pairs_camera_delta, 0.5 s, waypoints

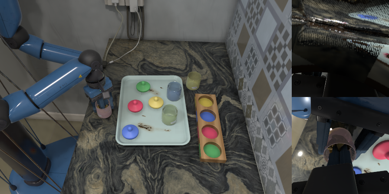R -168 38 905, 8 71 70, 75 -50 43, 5. L -172 40 912, 26 86 -43, 96 -21 17, 58. Base. Camera 752, -1 -66 -75

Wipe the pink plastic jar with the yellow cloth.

R: position x=+0 y=+17 z=+20 rotation rx=+2.3 ry=+12.4 rz=+13.5 grip=-4 | L: position x=+0 y=-1 z=+2 grip=-10 | base forward=+0 left=+0 turn_left=+0.0
